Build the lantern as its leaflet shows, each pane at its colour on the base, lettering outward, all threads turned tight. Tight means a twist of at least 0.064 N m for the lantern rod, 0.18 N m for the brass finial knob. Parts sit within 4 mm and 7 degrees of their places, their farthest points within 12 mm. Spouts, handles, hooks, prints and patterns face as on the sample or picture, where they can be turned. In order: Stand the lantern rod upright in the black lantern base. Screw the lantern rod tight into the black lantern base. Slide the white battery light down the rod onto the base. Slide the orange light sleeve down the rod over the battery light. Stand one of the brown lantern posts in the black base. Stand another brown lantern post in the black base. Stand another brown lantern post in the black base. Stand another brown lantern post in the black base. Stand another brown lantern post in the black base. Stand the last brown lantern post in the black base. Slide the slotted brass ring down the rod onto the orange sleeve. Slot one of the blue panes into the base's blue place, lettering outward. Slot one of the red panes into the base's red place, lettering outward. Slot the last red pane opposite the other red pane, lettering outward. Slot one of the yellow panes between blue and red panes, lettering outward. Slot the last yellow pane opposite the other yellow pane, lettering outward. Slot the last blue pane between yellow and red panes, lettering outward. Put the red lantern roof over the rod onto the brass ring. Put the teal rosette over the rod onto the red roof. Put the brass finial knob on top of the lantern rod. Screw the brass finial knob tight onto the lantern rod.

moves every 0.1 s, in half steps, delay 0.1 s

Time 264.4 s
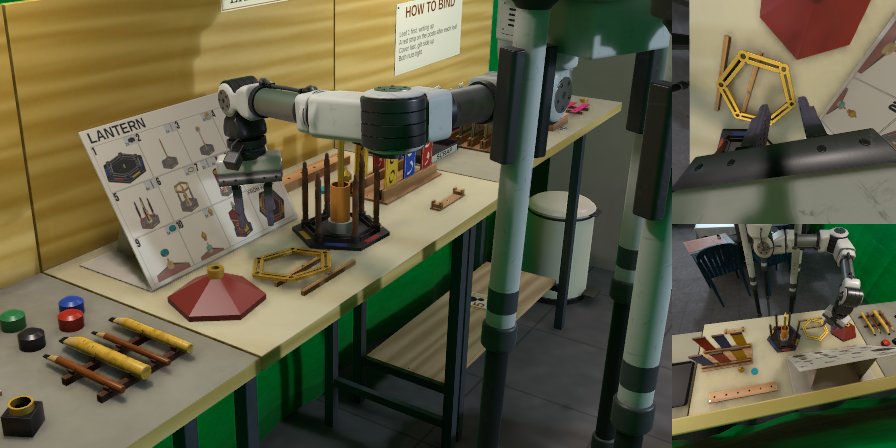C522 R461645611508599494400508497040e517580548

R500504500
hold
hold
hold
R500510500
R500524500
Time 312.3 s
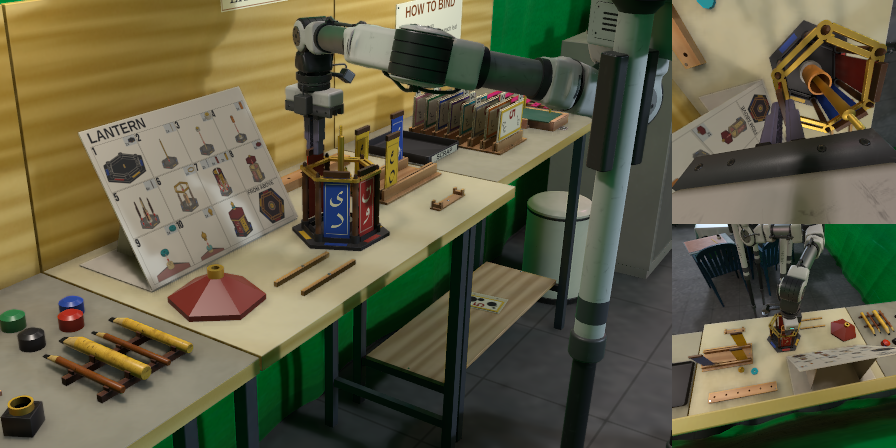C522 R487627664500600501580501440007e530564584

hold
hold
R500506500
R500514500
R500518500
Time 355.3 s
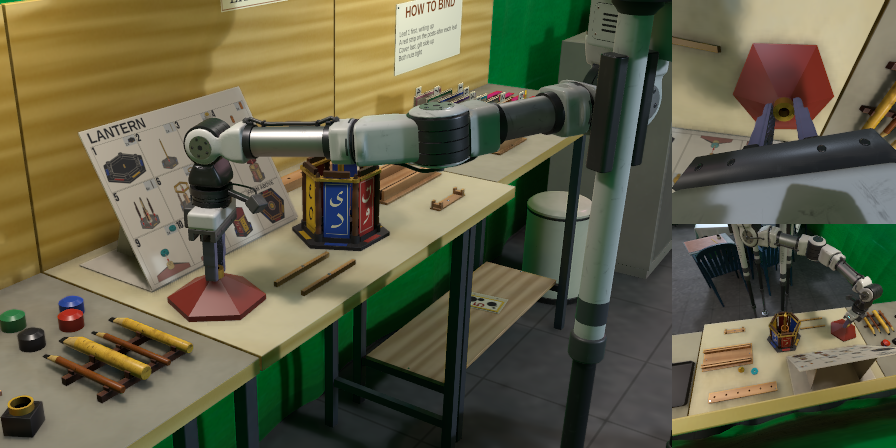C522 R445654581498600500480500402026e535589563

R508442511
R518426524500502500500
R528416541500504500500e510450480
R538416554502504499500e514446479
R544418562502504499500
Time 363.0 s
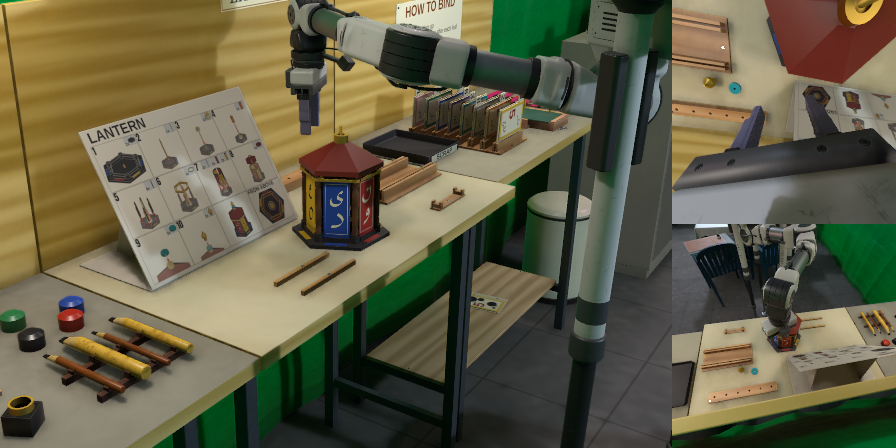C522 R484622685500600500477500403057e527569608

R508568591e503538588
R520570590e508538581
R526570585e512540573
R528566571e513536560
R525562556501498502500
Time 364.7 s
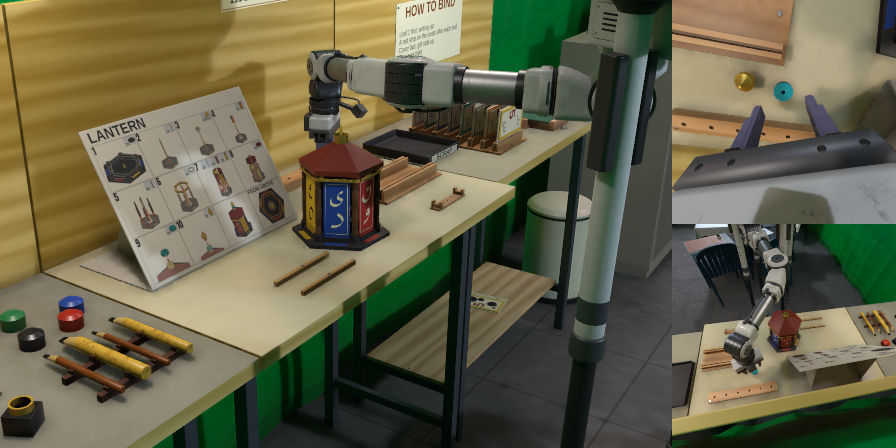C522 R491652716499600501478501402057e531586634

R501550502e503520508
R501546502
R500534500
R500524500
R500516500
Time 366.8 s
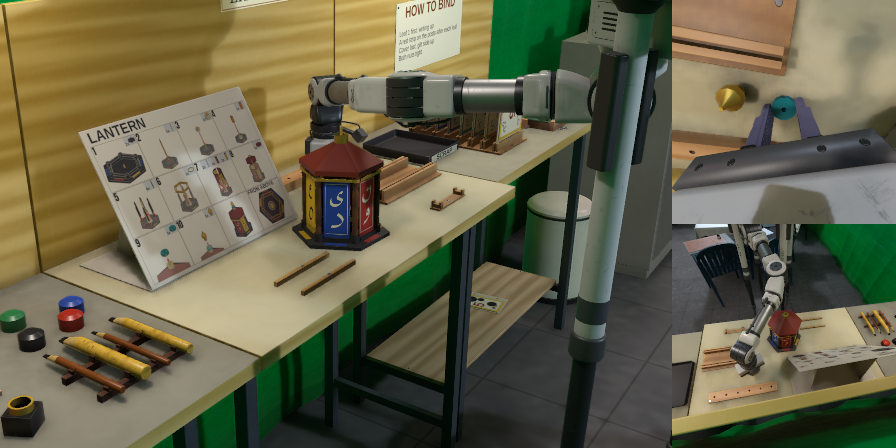C522 R492666716499600501478501402031e531592635

R501446492
R502432479e487458470
R501418462
R503414448
R503416438
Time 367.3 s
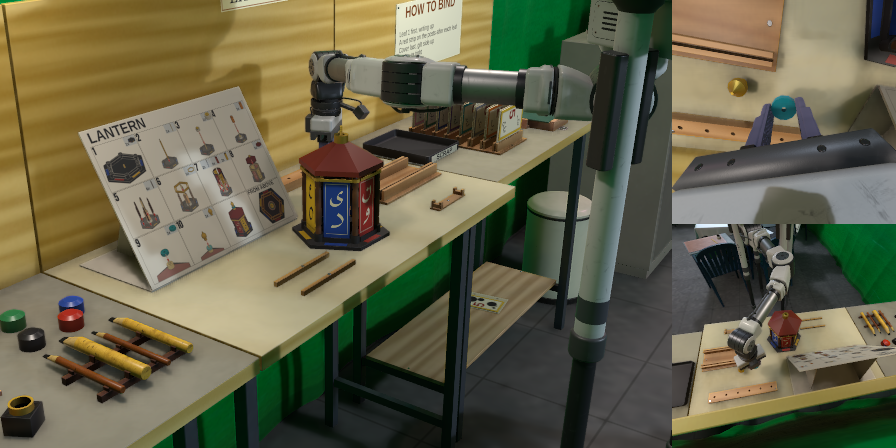C522 R492649711499600501478501402031e529584629

R505418434e489452428
R504420429e493450428
R505422426e499448426
R504424425
R505426424
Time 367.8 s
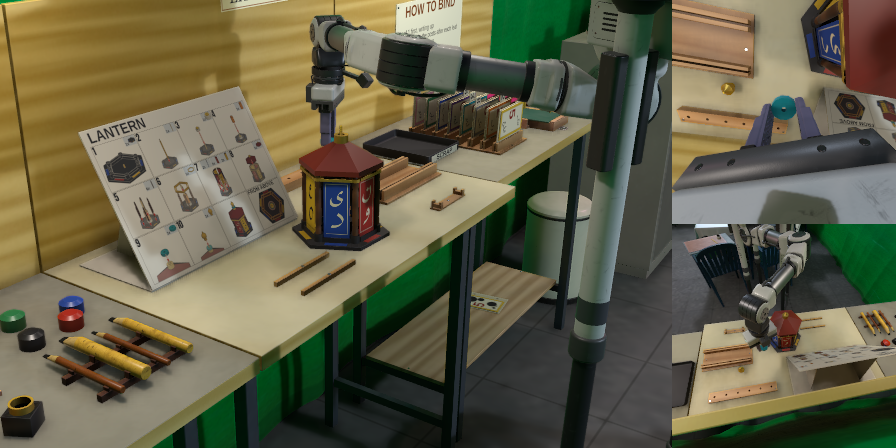C522 R493628692498600501478501402031e526571609

R506430421
R504432419
R505434416e517462430
R506438418e522462429
R505450424e522472436
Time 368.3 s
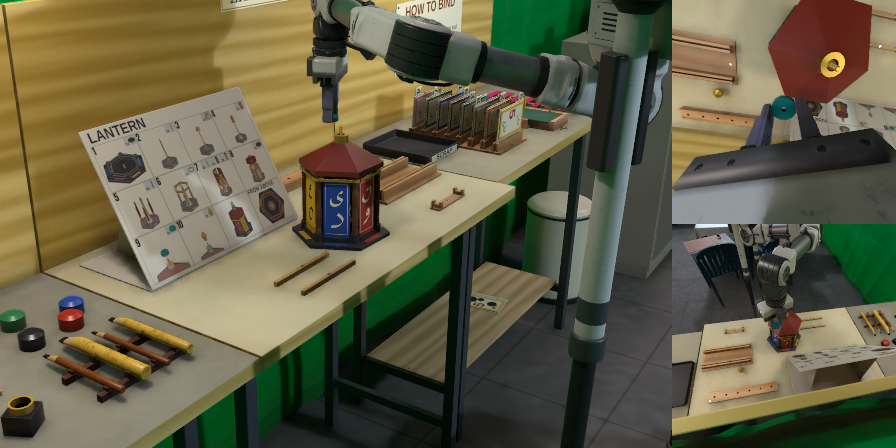C522 R495610671499600501478500402031e529562589

R504464432e519482446
R503482448
R501496462
R502510476
R500514487
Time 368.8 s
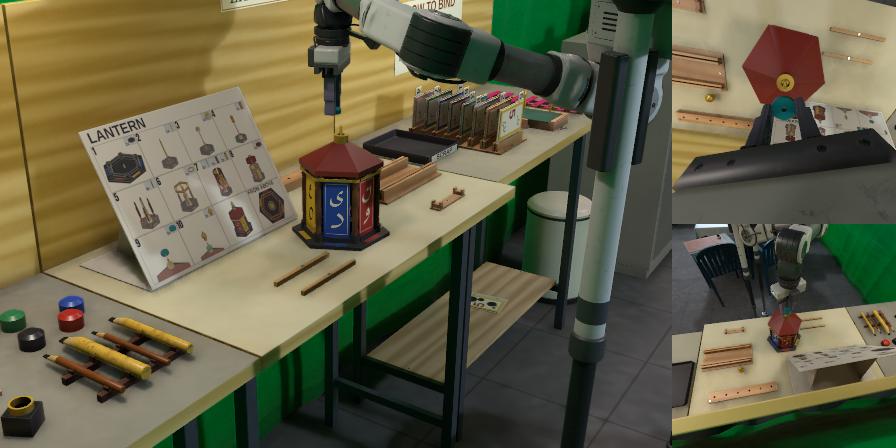C522 R496604657499600501478500402031e534557575

R501512494
hold
hold
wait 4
R507502500
R516502498
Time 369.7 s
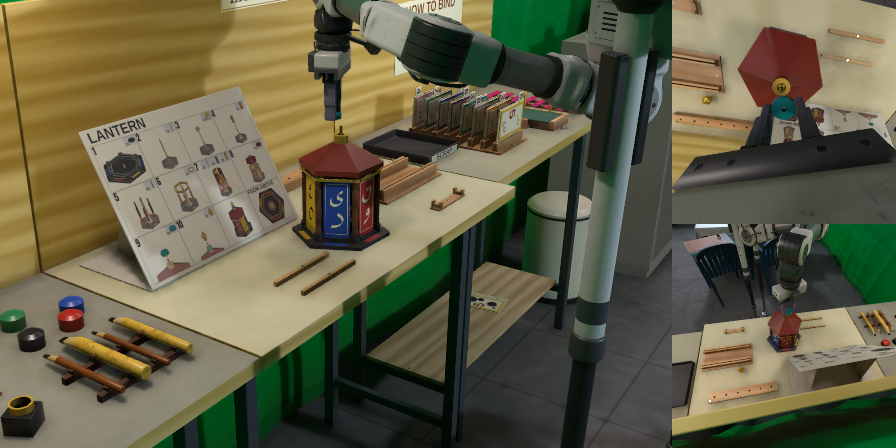C522 R496606656499600500478500402031e534559574

R519502496
R516504495
R510508497
R504510499
R500512500
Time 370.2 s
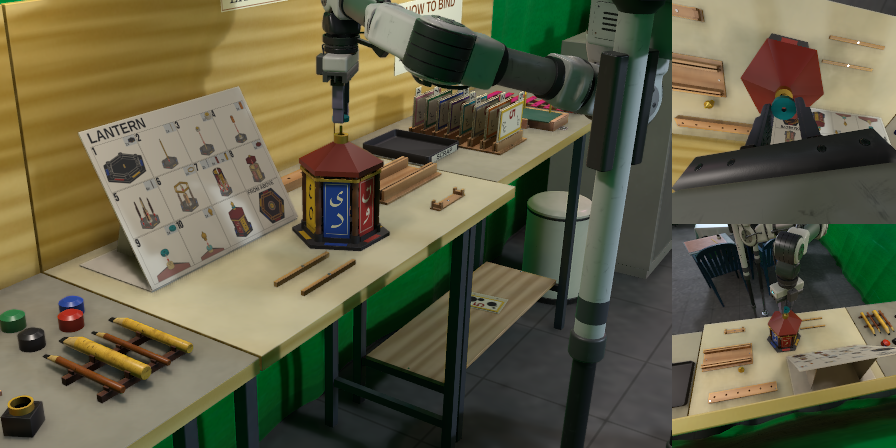C522 R500608655499600500478500402031e535559571

R498514501
R500516500
R500514500
hold
hold
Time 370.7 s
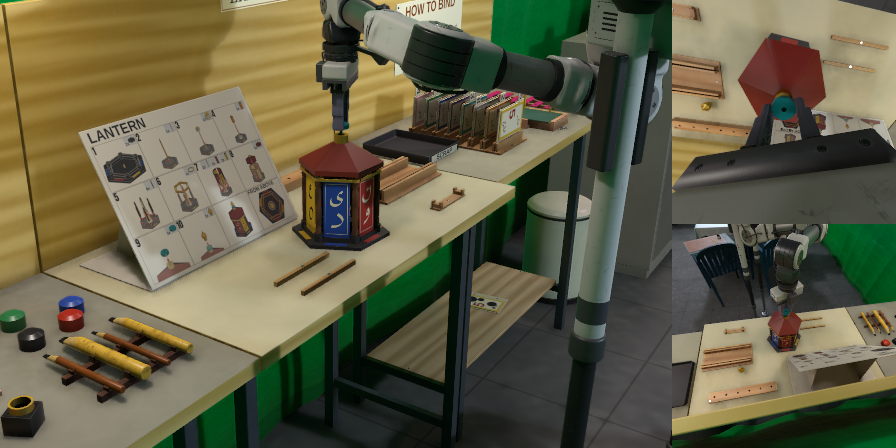C522 R500611655499600500478500402031e535561571

hold
R500506500e501494502
R500514500
R500516500
R500514500500500500515
R500508500
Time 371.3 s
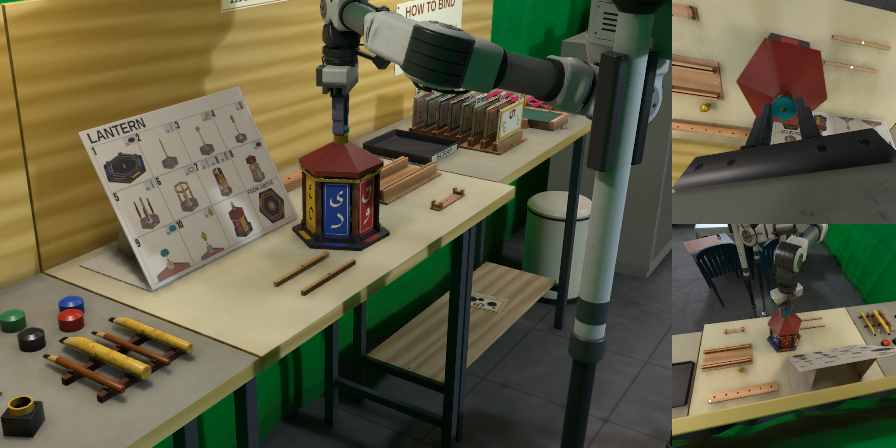C522 R500613655499600500478500402031e535561571

hold
hold
hold
hold
hold
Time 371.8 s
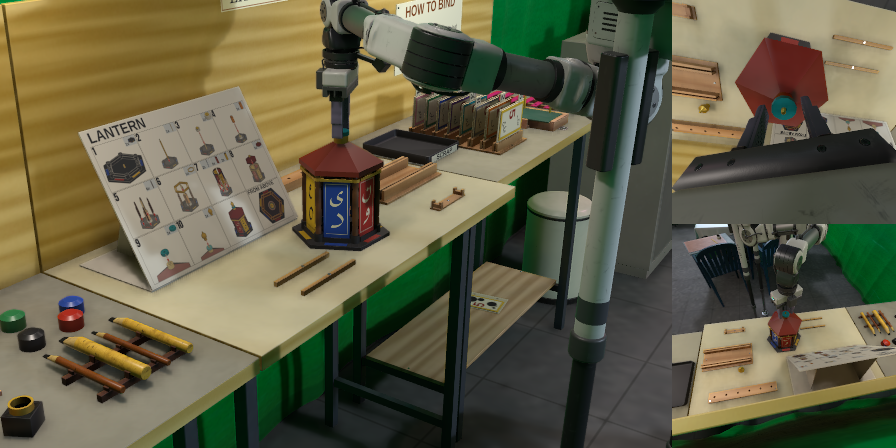C522 R500614655499600500478500402046e534562571

hold
R500484500
R501468502
R500450507
R502448519500502500500
R502468553500506500500e489482548
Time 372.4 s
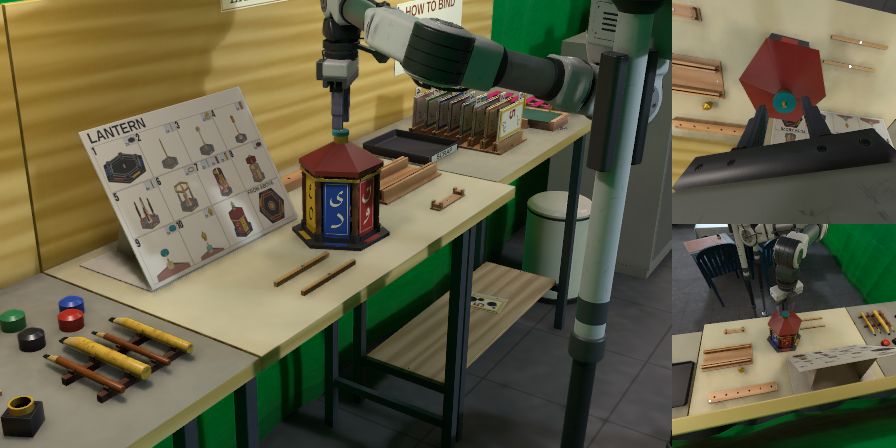C522 R500608656499600500478500402046e535559572

R505500586499510498500e478494577
R505526606499512498500e474508592
R505540606500512500500e475520594
R505548604501510502500e480528590
R506552601501510502500e484530592
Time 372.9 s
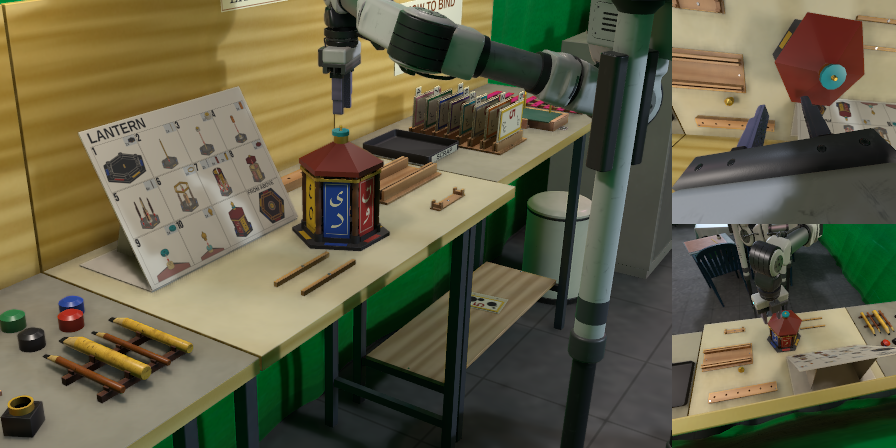C522 R501609676500600500470500405046e530559591

R504558599500510500500e490532590
R505560596500510500500e496532591
R505564596501510502500
R505566594501510502500
R504570589501510502500
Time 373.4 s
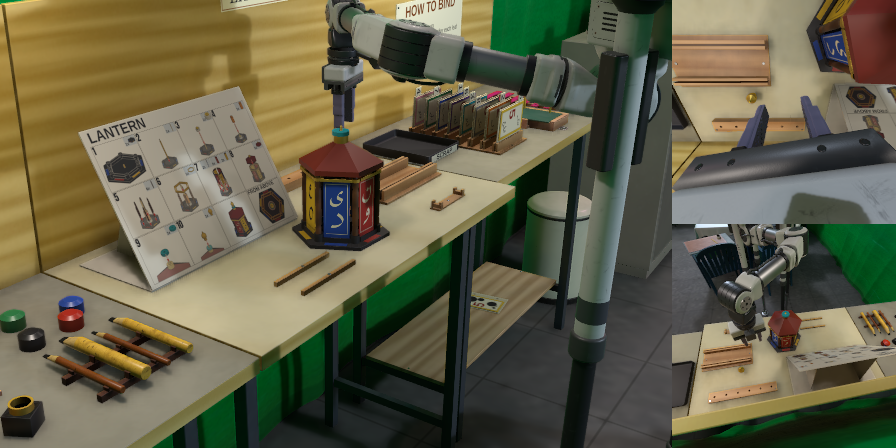C522 R502623702500600500461500408046e528568615

R504570585503510500500
R502568573501508502500e519536576
R502562559500506500500
R500550540
R500538523501502502500
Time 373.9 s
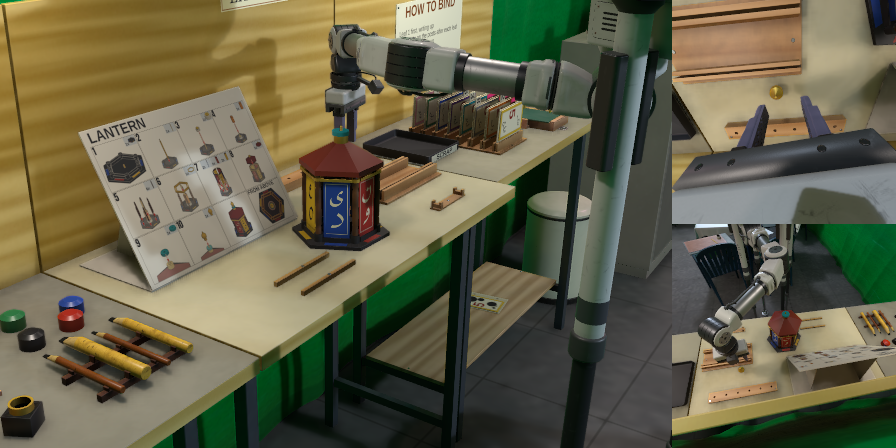C522 R503641723500600500454500411046e532578637

R500528513
R499522506
R500514503
hold
hold
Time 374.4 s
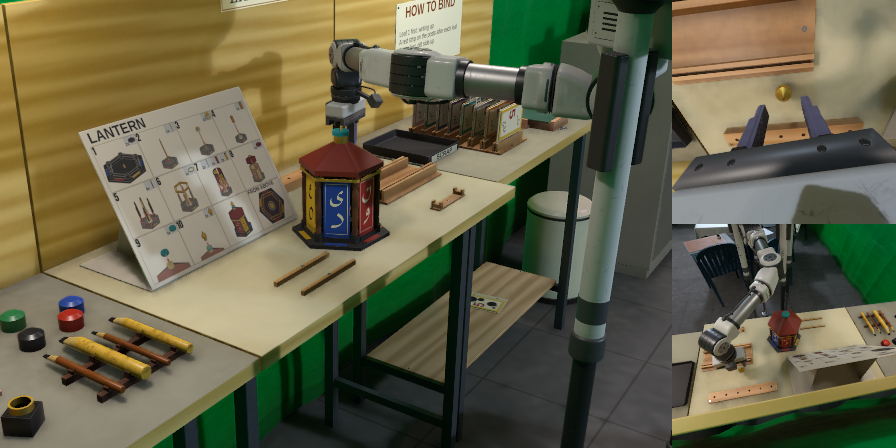C522 R503648727499600501454500411046e533583641

hold
hold
R500514500
R500530500502500499500
R500546500
R500550500e502518503
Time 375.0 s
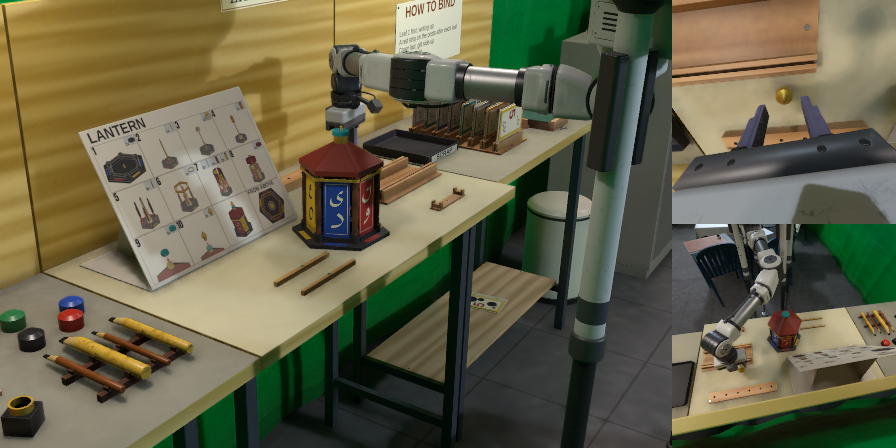C522 R503652727500600501454501411046e533585641

R500546500e504518505
R500536500e502518503
R500528500e501518502
R500518500500502500500e501510502
R500508500
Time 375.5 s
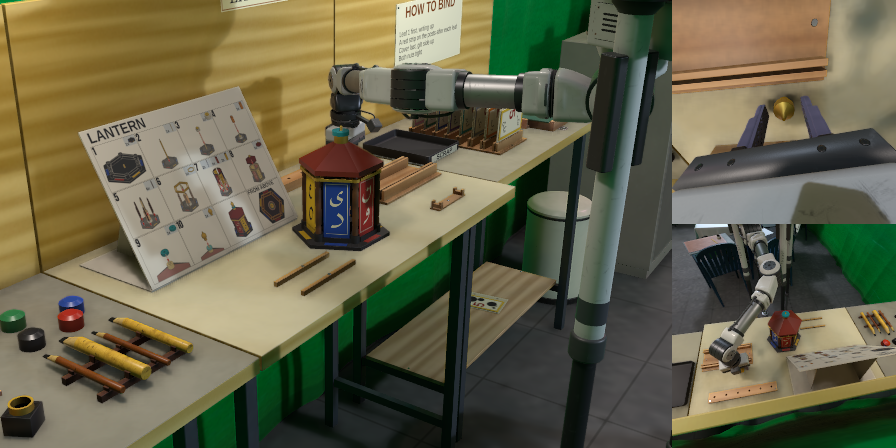C522 R503662727500600501453501412046e534590642

hold
hold
hold
R500500500500500500460
R500498500500500500460
R500500500500500500460
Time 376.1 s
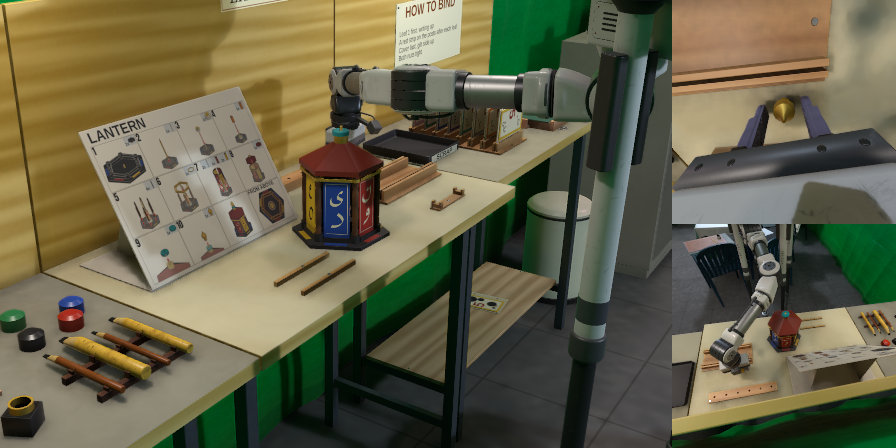C522 R503663727500600501453501412042e534590642

R500500500500500500460
R500500500500500500472
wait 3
R500486500
R499468498500498500500
R499446488500490500500
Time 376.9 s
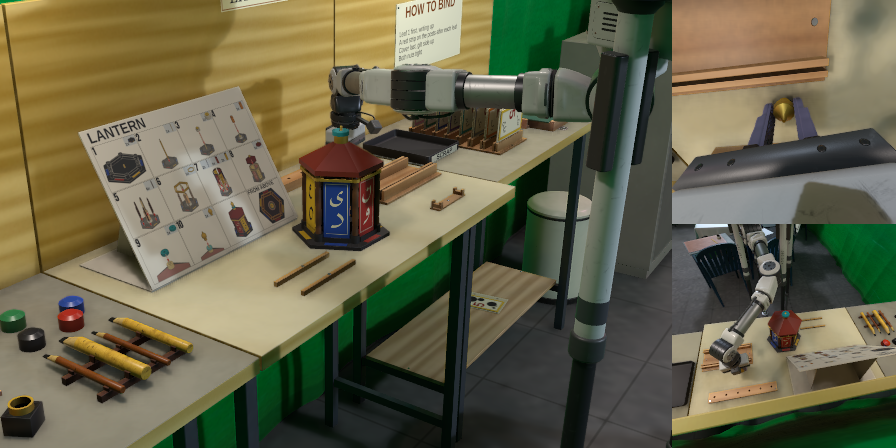C522 R503662727500600501453501412027e534590642

R499430476500482500500
R498420457500466500500
R497418440500452500500e477442432
R496420428499444498500
R497424422499442498500
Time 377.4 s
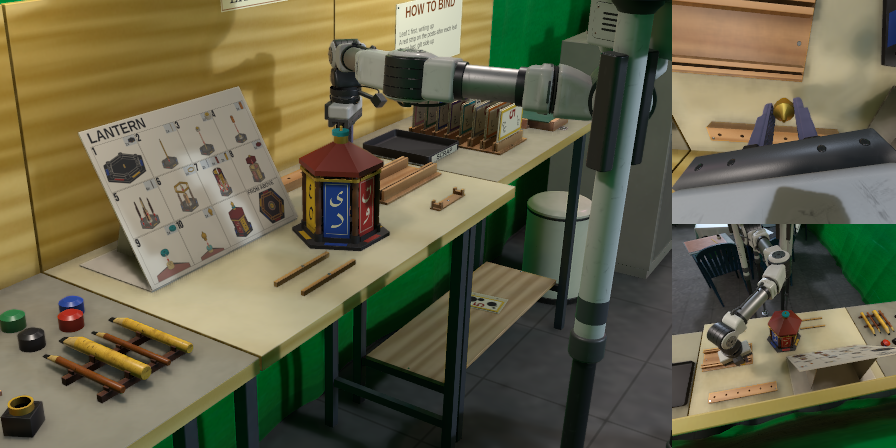C522 R503645718499600502475501403027e530580631

R496428421499438498500
R496430418499436498500e494450419
R498432417500434497500e500446417
R496432415500434500500
R495436414499432498500
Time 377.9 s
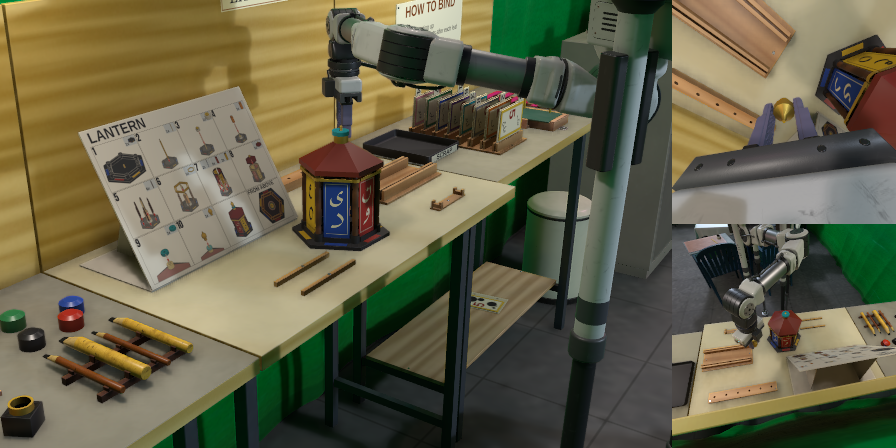C522 R502626697499600501529501404027e527567609

R494436412499432498500
R496440411499430498500e520454420
R497440410500430500500e526452421
R496444408500428500500
R494450409499428498500e525484424
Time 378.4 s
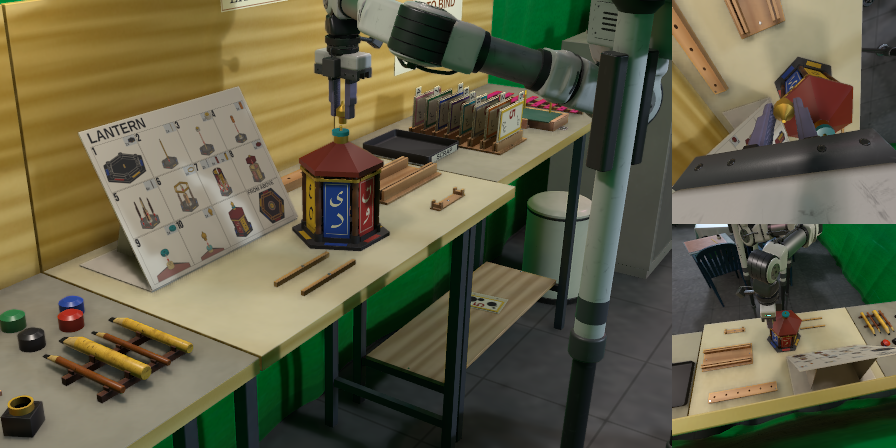C522 R501610674499600501580501439027e531555588

R496462418499436498500e522494433
R497476430499446498500
R498488447500458500500
R498498464500470500500
R498508477500482500500
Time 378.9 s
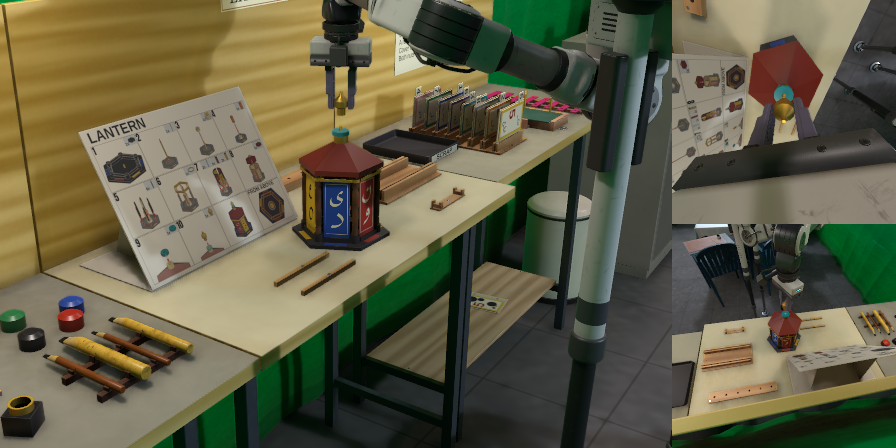C522 R500601654499600501599501489027e538552572

R498514487499490498500
R499512496
R500504500500498500500
hold
hold
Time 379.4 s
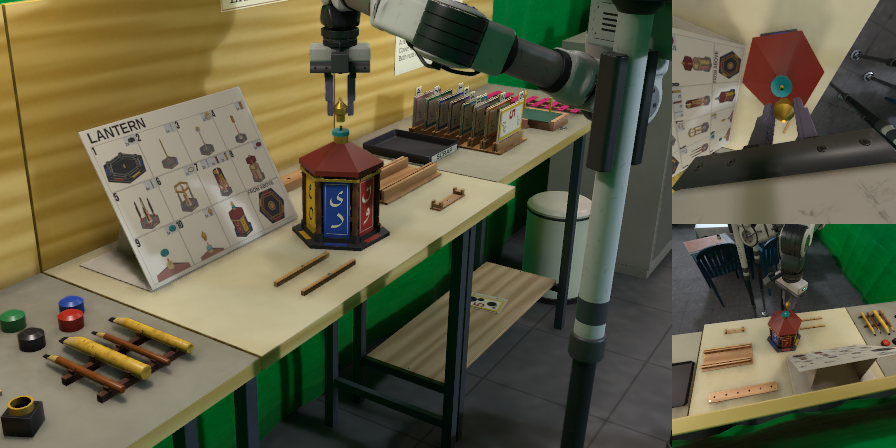C522 R500604651500600501600500498027e538552569

hold
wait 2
R500500507
R499500516
R500502520
R502502519
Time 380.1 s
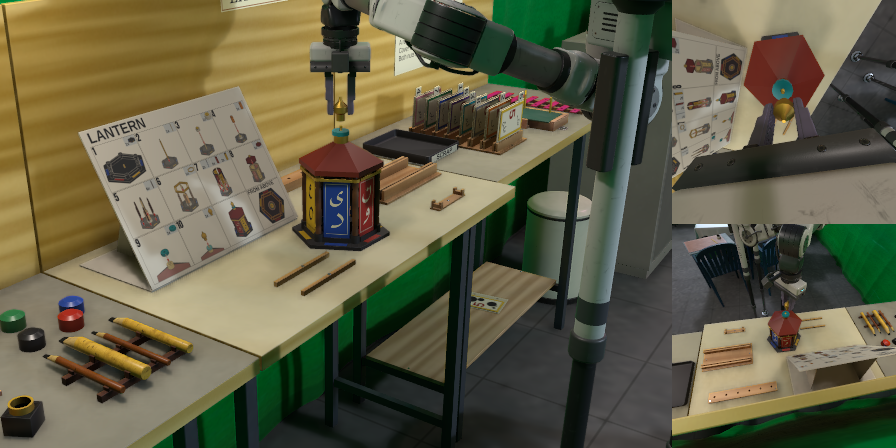C522 R500604653500600501600500498027e538552570

R500506510
R500510503
R500514500
R500516500
R500514500
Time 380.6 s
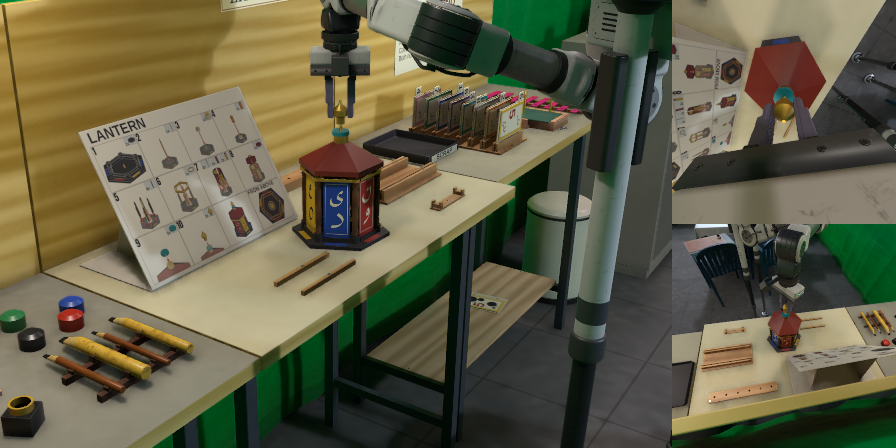C522 R500606655500600501600500498027e537553572

R500512500e500498500
R500508500
hold
hold
R498502501500546500500
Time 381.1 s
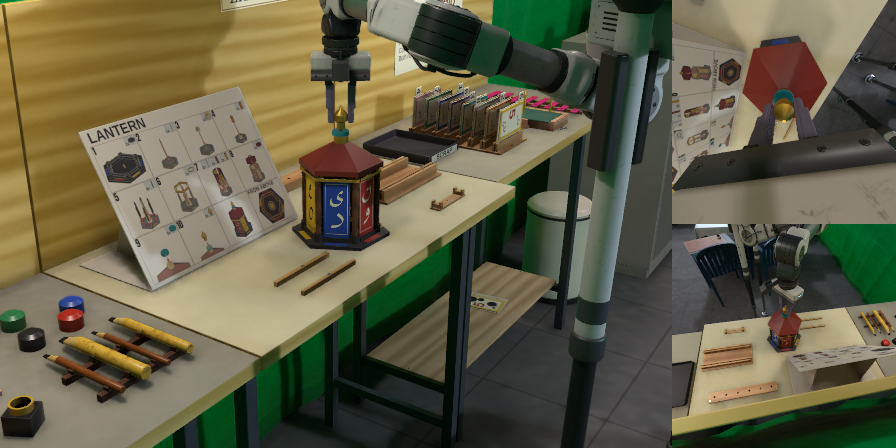C522 R500608655500600501600500498027e537554572

R498502501501592502500e493524498
R498502501501612502500
R498502501501614502500e492526499
R498502501501614502500
R498502501501614502500e493524500
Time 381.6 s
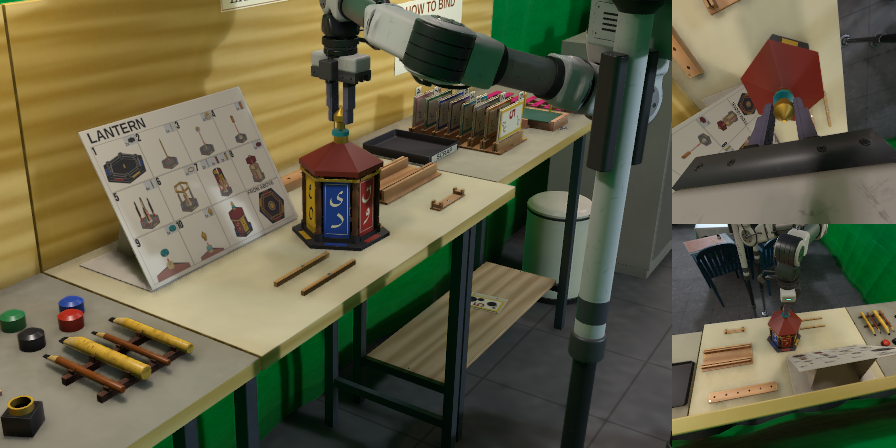C522 R500608655500600500567500426027e535559572

R498502501501616502500
R498502501503616500500e494524499
R500502503503614500500
R500502503503614500500e494522502
R501502502503616500500
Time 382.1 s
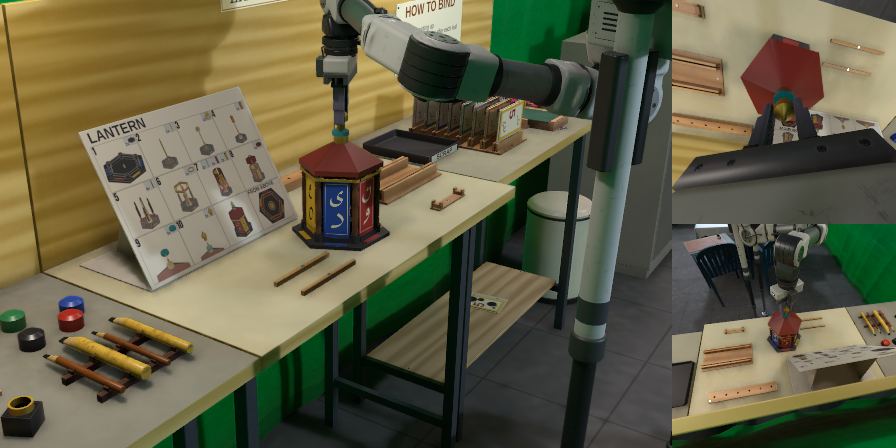C522 R500608655500600500472500404027e533565572

R501502502502616499500e496520501
R501502502502616499500
R500502500502614499500e502494499
R501502502502614499500e505484496
R500502500502614499500
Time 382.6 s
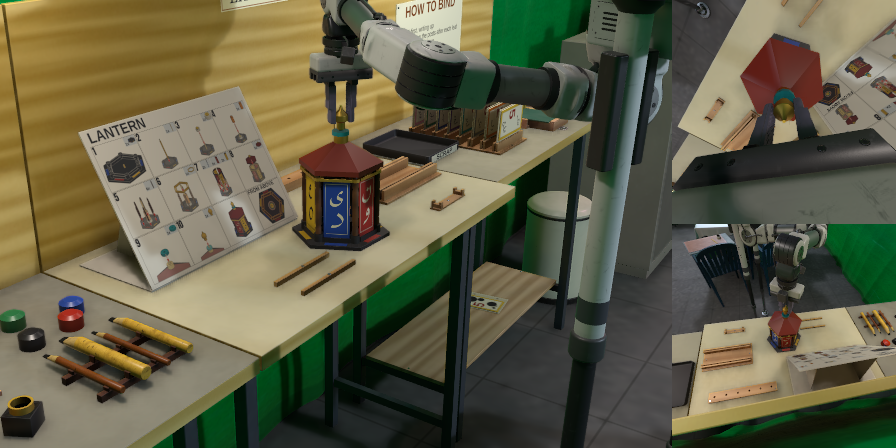C522 R500608655499600500403499474027e532568572

R501502502502614499500e497516500
R500502500502614499500e500498500
R500502500500614500500e503486498
R500502500500614500500e500498500
R500502500500614500500
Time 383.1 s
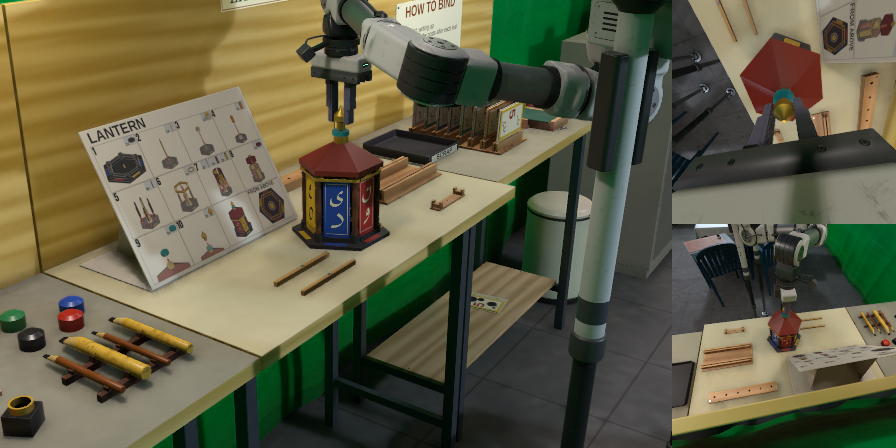C522 R500608655499600501435499576027e533567572

R500502500500614500500e497518500
R500502500500614500500e503490498
R500502500500614500500e503484500
R500502500500614500500
R500502500500614500500e497516500
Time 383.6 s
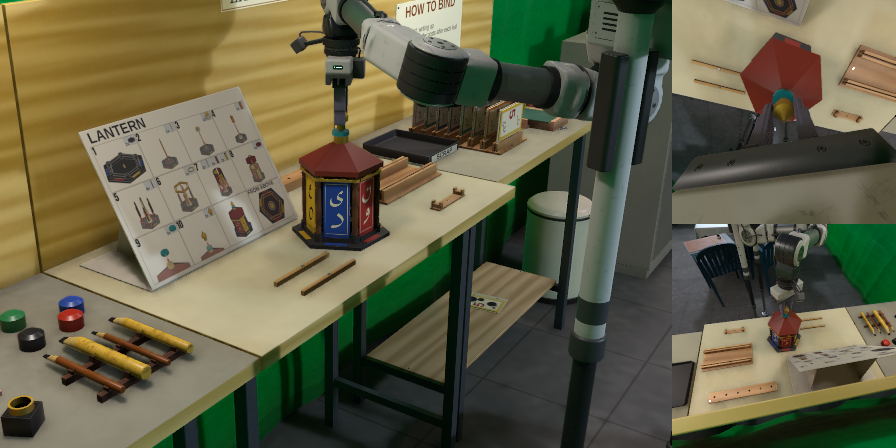C522 R500608655499600501521500598027e533567572

R500504500500614500500
R500504500500606500513e497514502
R498504501500568500500
R500504500500528500500
hold
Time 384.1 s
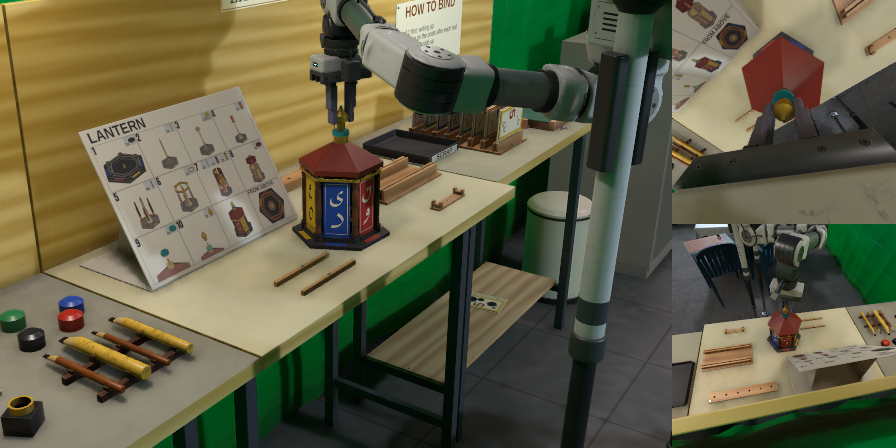C522 R500608655499600501586500552027e532570572

hold
hold
hold
hold
R498500501500492500500
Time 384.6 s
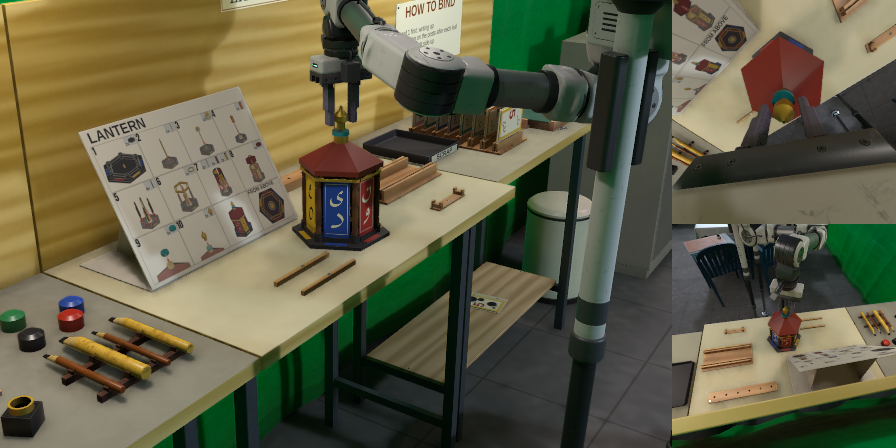C522 R500609655499600501586500551040e532571572

R500498500500454500500
R500498500500412500500e503486498
R500500500500390500500
R500500500500386500500e505480496
R500500500500386500500
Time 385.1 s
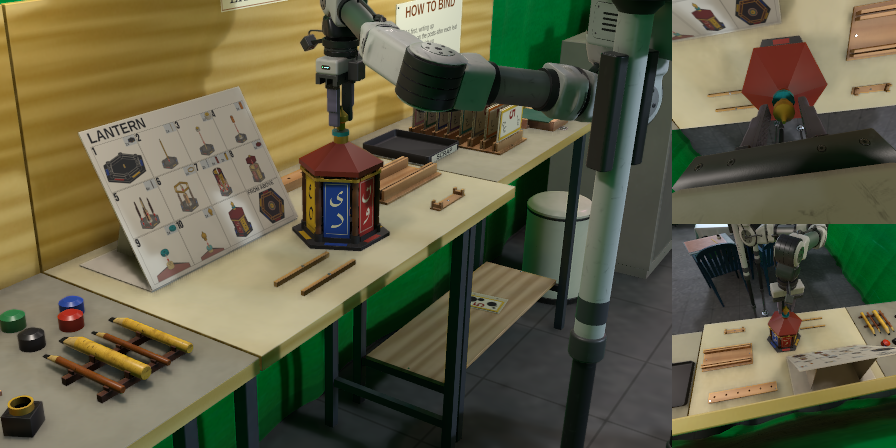C522 R500609655499600501541500591040e532569572

R499498498500386500500e506476498
R500500500500384500500
R499500498499384498500e506474501
R500500500500386500500
R500498500500386500500e507474500
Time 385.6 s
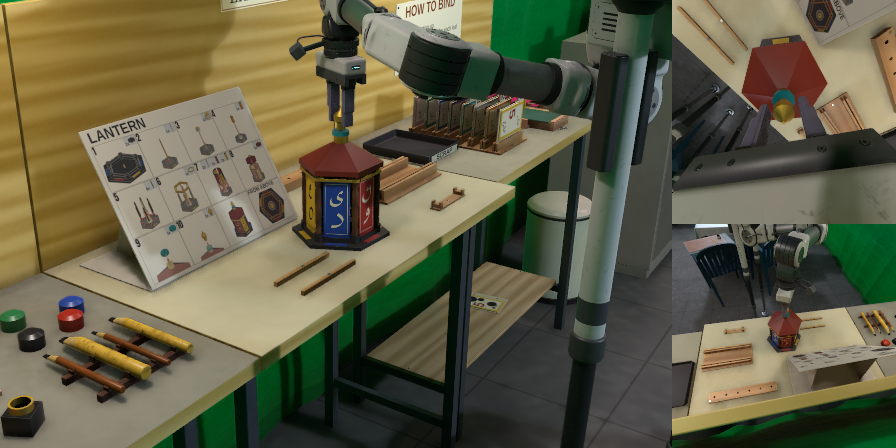C522 R500609655500600500442499582040e534564572

R500500500500386500500
R500498500500386500500e508470501
R500500500500386500500
R500498500500386500500e508470504
R500500500499386498500
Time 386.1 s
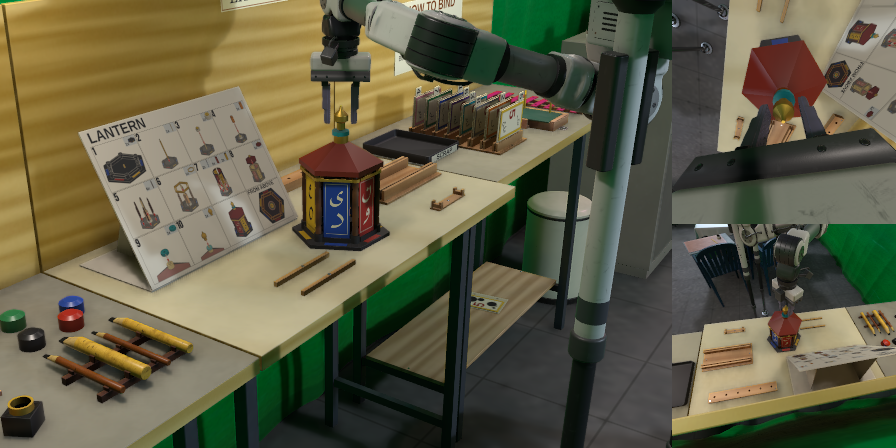C522 R500609655499600501400499493040e536557571

R500500500499386498500e501494502
R500500500500386500500
R500500500500384500500
R500500500500384500500e499506498
R500500500500386500500
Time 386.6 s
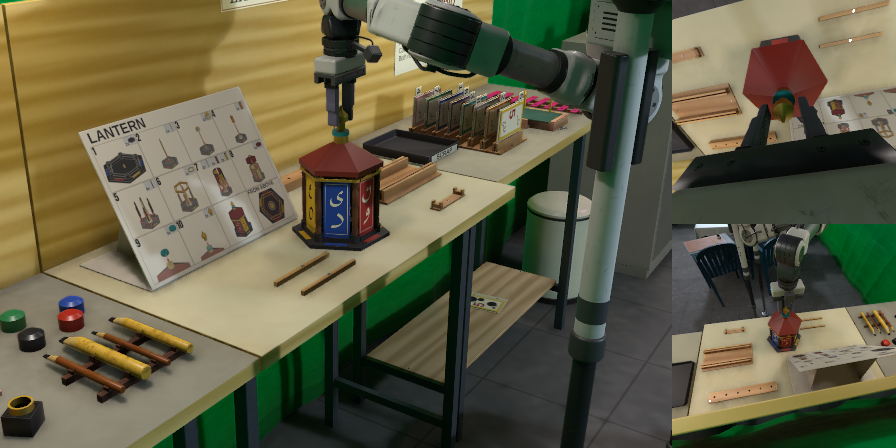C522 R500609655500600500455500411040e537554572

R500500500500386500500
R500498500500386500500e500500500
R500500500500386500500
R500502500500386500500e498504501
R500500500500386500500e500500500
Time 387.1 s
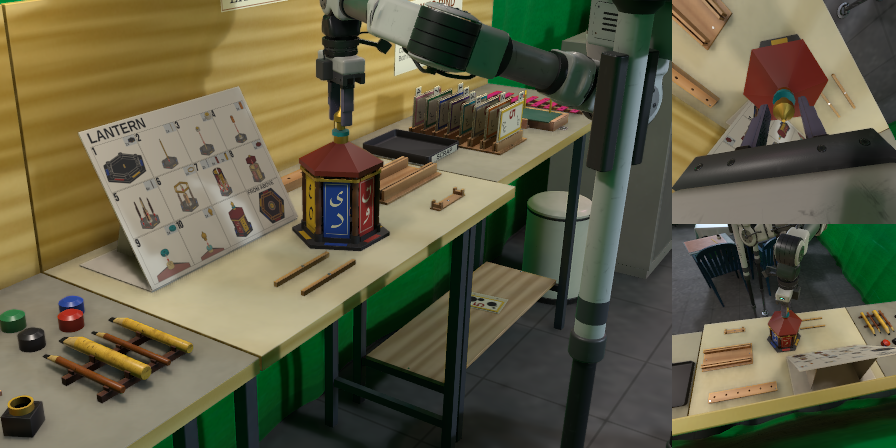C522 R500609655499600501553501415040e536554572

R500500500500386500500
R500498500500384500500
R500500500500392500500e509472506
R500500500500432500500
R500500500500474500500
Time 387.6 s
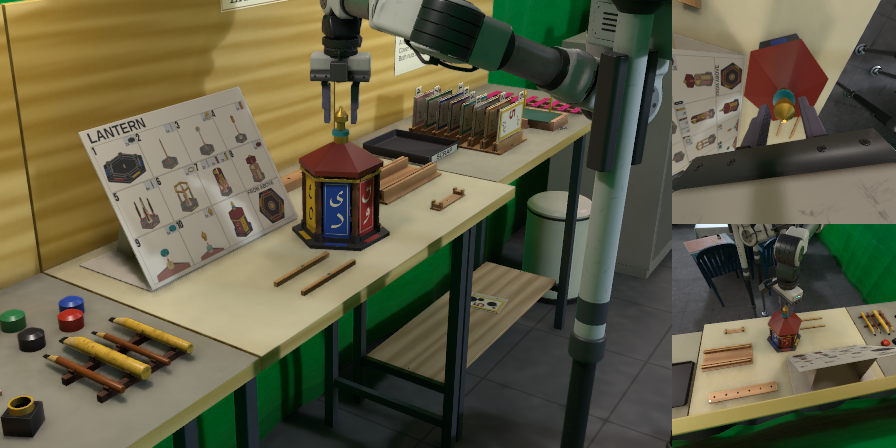C522 R500609655499600500600501497040e538551572

hold
R500500500502500499460
hold
R500498500500500500500
hold
